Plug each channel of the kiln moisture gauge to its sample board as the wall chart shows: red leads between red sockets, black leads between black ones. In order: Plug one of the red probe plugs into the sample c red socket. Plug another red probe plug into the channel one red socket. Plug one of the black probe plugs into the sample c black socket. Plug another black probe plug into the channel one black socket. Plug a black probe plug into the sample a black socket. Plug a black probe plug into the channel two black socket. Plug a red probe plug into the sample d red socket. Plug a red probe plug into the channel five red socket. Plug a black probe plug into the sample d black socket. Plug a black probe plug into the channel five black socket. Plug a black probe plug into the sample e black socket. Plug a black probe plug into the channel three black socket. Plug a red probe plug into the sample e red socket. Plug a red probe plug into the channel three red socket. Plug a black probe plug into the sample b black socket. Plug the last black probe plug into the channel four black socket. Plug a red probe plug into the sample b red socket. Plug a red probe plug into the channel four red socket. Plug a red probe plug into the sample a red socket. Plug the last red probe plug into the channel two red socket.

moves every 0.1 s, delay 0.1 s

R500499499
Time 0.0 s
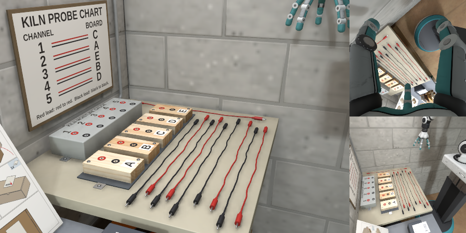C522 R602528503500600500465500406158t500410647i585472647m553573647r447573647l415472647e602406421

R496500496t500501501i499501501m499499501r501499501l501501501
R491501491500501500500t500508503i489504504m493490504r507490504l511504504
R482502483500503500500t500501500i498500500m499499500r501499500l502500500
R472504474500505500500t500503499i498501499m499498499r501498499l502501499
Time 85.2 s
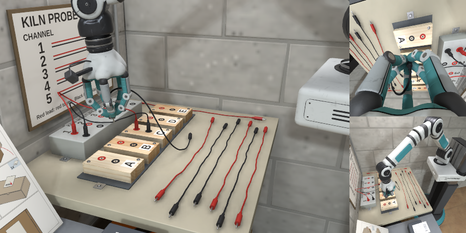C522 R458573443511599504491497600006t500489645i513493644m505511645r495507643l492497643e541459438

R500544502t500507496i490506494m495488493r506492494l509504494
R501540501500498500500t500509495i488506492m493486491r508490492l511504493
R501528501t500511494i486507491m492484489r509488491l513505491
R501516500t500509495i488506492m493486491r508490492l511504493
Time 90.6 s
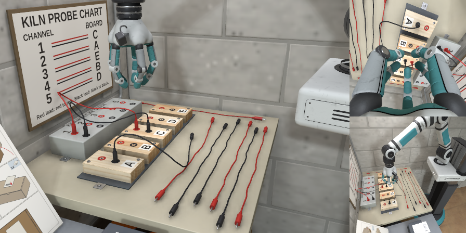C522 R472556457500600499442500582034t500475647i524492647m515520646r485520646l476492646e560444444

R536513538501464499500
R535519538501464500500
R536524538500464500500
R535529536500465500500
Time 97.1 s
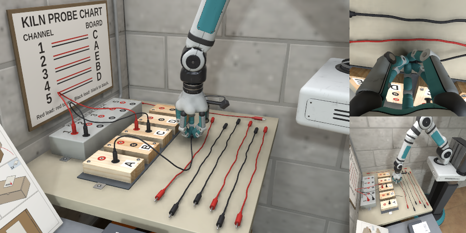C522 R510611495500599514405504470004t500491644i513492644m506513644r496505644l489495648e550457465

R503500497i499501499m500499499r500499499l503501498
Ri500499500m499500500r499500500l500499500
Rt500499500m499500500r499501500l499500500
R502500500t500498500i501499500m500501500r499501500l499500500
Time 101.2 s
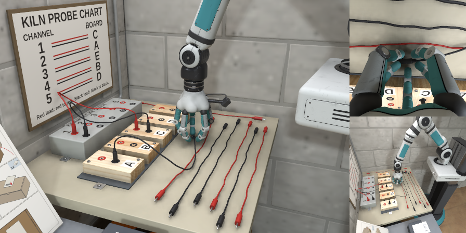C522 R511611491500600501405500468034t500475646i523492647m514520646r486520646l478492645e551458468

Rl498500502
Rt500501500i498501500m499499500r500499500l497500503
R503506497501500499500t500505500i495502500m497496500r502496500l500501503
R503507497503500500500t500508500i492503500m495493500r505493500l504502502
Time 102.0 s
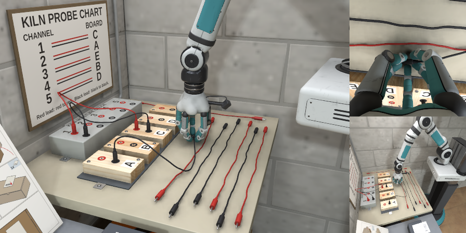C522 R511611491500600508405503468016t500485647i520494647m510514647r491513647l480493646e550457465

Rt500509494i484506492m492488492r508489491l514505494
Rt500514491i478508488m489482487r511484487l522508490
hold
Rm490483488
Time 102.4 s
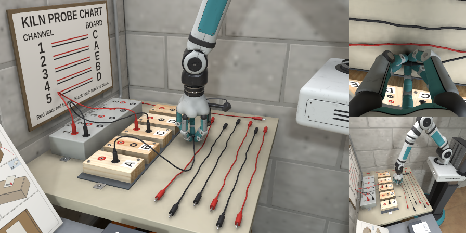C522 R511612491500599513405504469009t500487645i514494644m506512645r494509643l479493644e549458464

Rr509487490l520507490
hold
hold
R503502498497500500500
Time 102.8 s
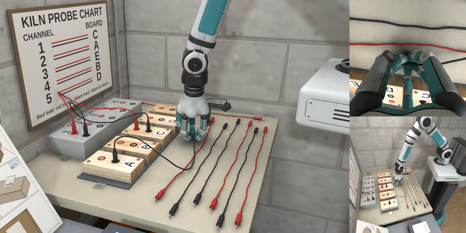C522 R511612491500599514405504469008t500488645i513494644m506512645r494509643l479493644e549457464

R503497496495500500500
R502487494493498499500
R501477493492494499500
R498474492492487500500t500510494i487507491m492487491r509489492l510502496
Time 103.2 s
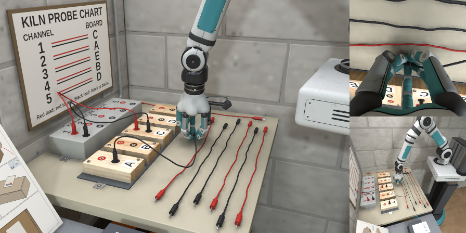C522 R511608489501600507406503466007t500488645i511494644m505510644r494509643l484496643e553454463

R496477493494479500500t500512492i485508489m491485489r510487490l512502493
R494487495497471499500r511487489
R493496496499466499500t500510493i487507491m492487490r510488490l510501494
R493500497499464500500t500512493i485508490m491485489r511487489l512502493
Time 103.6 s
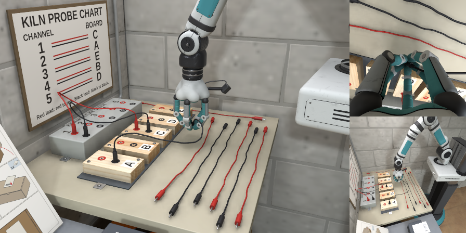C522 R509600486500600501420501441007t500488644i511494644m505510644r494509643l485496643e556451462

R494500498499464500500
R494500498500464500500
R493501498500466501500
R490503499500472501500
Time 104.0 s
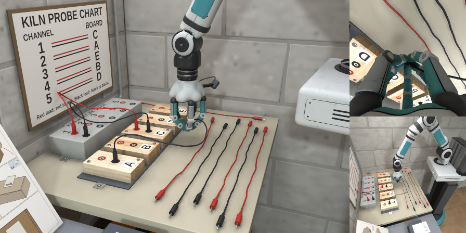C522 R505601485501600500468500405007t500488645i511494644m505510644r494509643l485496643e554452461

R488504502500479500500
R487504504500489500500
R488503505t500510494i488507492m493488492r510490492l509500496
R491501505t500508495i491507494m495491494r509493494l506499497
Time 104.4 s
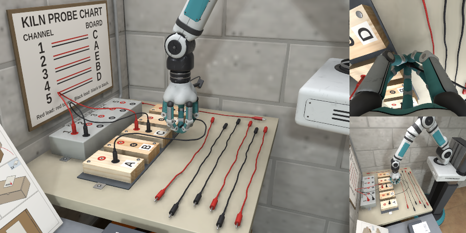C522 R499603486501600500494500400007t500488645i511494644m505510644r494509643l484496643e550456462

R492497504
R492495504r509492493
R492495503i490505493m493489492r510490491l506501497
R495496503i492503495m493491494r509490492l501501500
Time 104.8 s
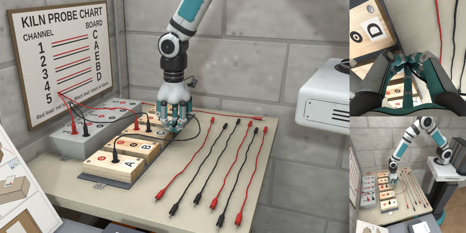C522 R495602487500600500493500400007t500488644i511497644m507509644r494510644l487494642e549457462

R497496502t500507497i490503495m493491494r506490494l506504497
R499494502t500507496
R500490501
R500481500t500509495i490504493m493491493r506488492l509504494
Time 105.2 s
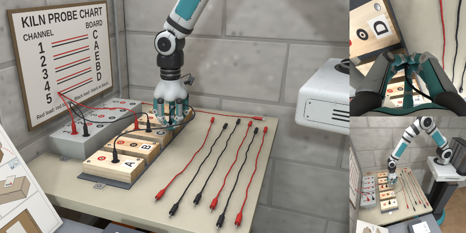C522 R493600488500600500493500400006t500488645i509496643m506508644r495510644l486494643e550456462

R500470500t500510494i488505492m492489491r508486490l511505493
R499457500500502500500t500509495i490504494m493491493r507488492l509504495
R497448500500504500500t500508496i491504495m494492494r506489493l508504496
R493448500500506499500t500509495i489504493m493490492r508487491l510505494
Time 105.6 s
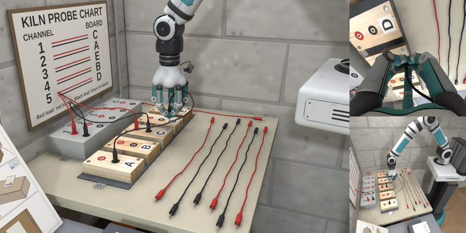C522 R493588488500600500492500400006t500488645i509496643m506508644r494510644l487494643e556450459

R488455500499509499500t500511494i487505491m491488491r509485490l512506493
R477470500499517499500t500513492i485506489m490486489r510484488l514506491
R468484499498526498500
R461494499498531497500
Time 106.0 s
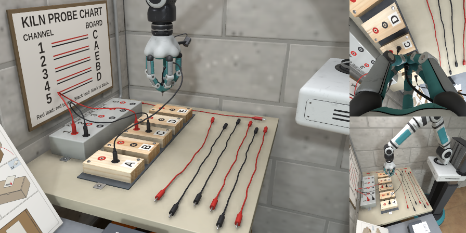C522 R486569488501600500476500403006t500488645i508496643m506507644r494510645l487494643e561446456

R459498499498532498500
R459500499497533499500
R459499499497534499500
R459499499497533499500
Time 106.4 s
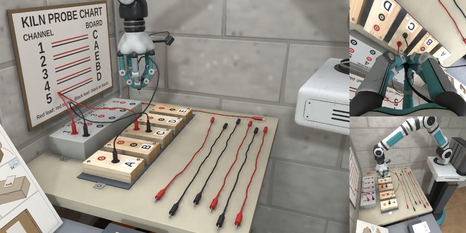C522 R468568487504600495433499426006t500488645i508496643m506507644r494510645l487494643e549455458

R459500499497533500500
R460501499497533501500
R462503499498531501500
R471513499498524501500
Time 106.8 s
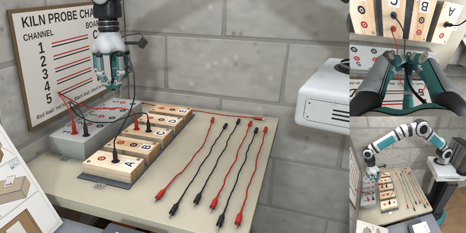C522 R447568486500599489404497473006t500488645i508496643m506507644r494510645l487494643e536472461

R481526499498517501500
R490535500499510501500
R497538501500504501500
R500529500t500510494i488505492m492489491r509486490l511505493
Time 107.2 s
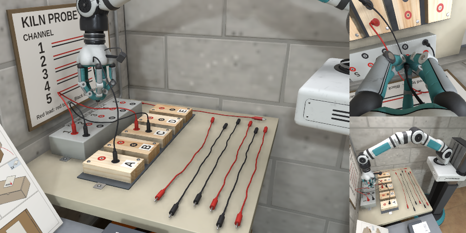C522 R439579486498599487400497495006t500488645i508496643m505507644r494510645l487494643e531481462

R501516500t500512493i486506490m490487489r510484488l513506491
R501506500t500511494i488505492m492489491r509486490l511505493
Rt500508495i491504494m494491493r507489492l508504495
hold
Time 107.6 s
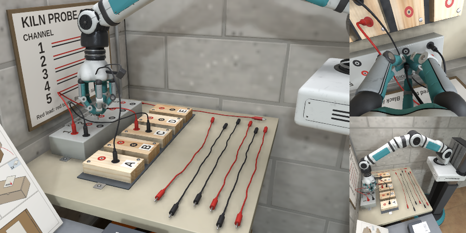C522 R439588486497599487400497496006t500488645i509496643m506508644r494510645l487494643e529485463

hold
hold
hold
hold
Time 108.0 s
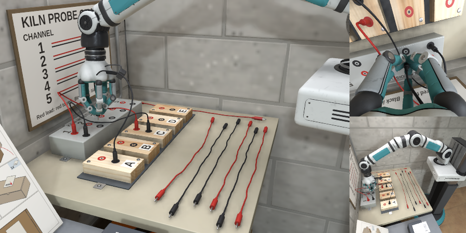C522 R439588486497599487400496496006t500488645i509496643m506508644r494510645l487494643e529485463

hold
R502499500t500514492i484506488m489485488r511483487l515506490
R502501499502500500500t500517489i480508484m487482484r513479483l519508486
R502502498503500499500t500517489i479508484m486482483r513479482
R502503498503500499500l519508486
R503504498504500499500i480508485r514479482
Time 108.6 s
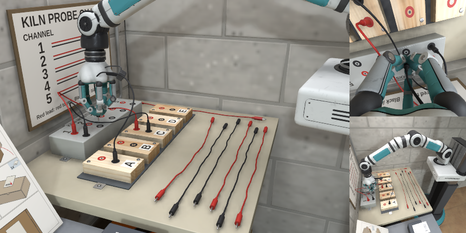C522 R439589486498600490400498495005t500489645i508496643m505507643r494510644l487495643e529485462

R503503498504500499500
R502503498503500499500
R502504498503501499500
R502504499
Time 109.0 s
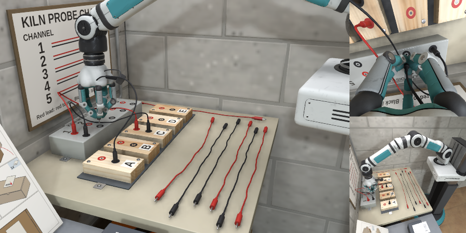C522 R439591485499600495400499495005t500489645i508496643m505507643r494510644l487495643e528485460

R502504500
R502504500
R502504500
R502504500
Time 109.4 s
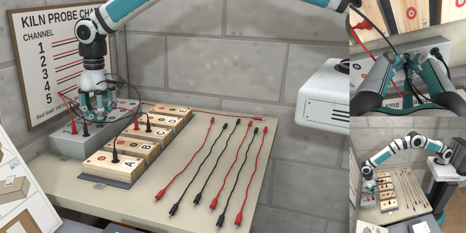C522 R439593485500600497400500496005t500489645i508496643m505507643r494510644l487495643e528486460

R502506500t500518488i479508483m486480482r514477481l521508485
R502507500t500520485i476509479m484478478r516475476l524509481
R502508500t500523483i473510476m482475475r518472473l527510478
R502508500t500524482i472510474m481474473r519471471l528511476
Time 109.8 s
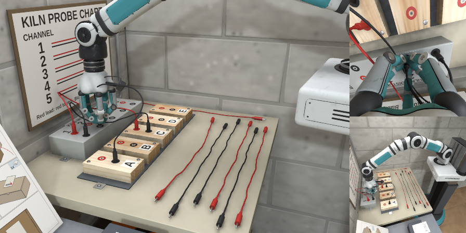C522 R439595485500600497400500496005t500489644i508496643m505507643r495510644l488495643e527487460

R502509500
R502511500
R502512500
R502510500
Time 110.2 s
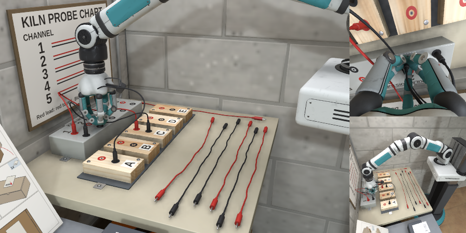C522 R439596485500600497400500496004t500489644i507497642m505506643r495510644l488495642e527488460

R502512500
R502513500
hold
hold
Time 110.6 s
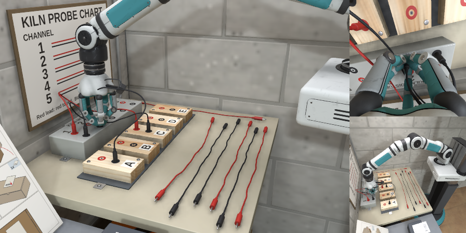C522 R439596485499600497400499496004t500489644i508496642m505507643r495510644l488495642e527489460

R502510501t500521485i475509479m483478477r517475476l525510481
R502507501t500508493i490504491m493491490r507487489l512505492
R502504501t500492501i509499502m505507501r495504500l495500502
R502502500t500486502i516496504m509513503r490510502l489498504
R502501500t500485503i517496505m508513504r489511503l487498504
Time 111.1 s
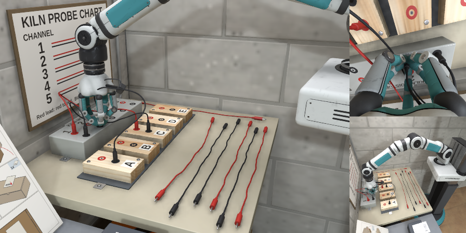C522 R439596485500600497400500496008t500487643i509495642m507508642r494511643l487494642e527488460

R502497500t500491502i511497503r493509503l490498503
R503494500t500495502i504499501l492498503
R502489500t500500501
R501475500t500501500r500500501l500499500
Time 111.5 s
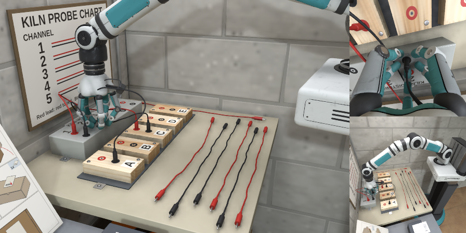C522 R440596485500600497400500496036t500473647i524492647m514520646r484521646l474492647e528487460

R501461500r501499500l502500499
R502446500501499500500
R502437500l502501500
R501432500501500500500
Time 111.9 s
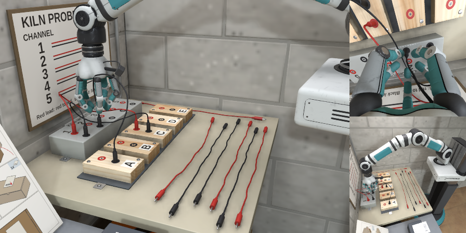C522 R440581485500600497400500496035t500474647i524492647m515521646r485521647l475492647e531479459

R503434501502500499500
R511444506
R522457512
R538474520
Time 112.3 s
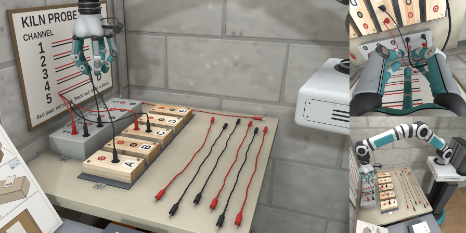C522 R441553485500600500400500495035t500475647i524492647m515521646r485521647l476492647e537468457

R551489526
R558499529500499500500
R560503530
R561506531
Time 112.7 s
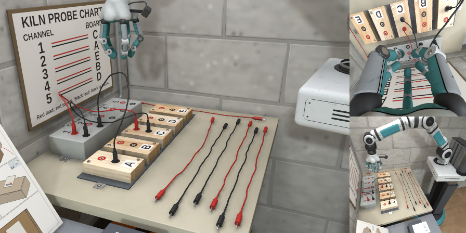C522 R461547496500600500400500495035t500475647i524492647m515521646r485521647l476492647e552454459

R560510531500499499500
R558516530
R556522528
R553529527
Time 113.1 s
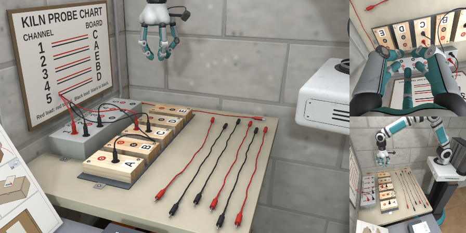C522 R490553511500600499400500493035t500475647i524492647m515521646r485521647l476492647e568444462

R551535526501499500500
R546541524
R542547521500499499500
R537552518
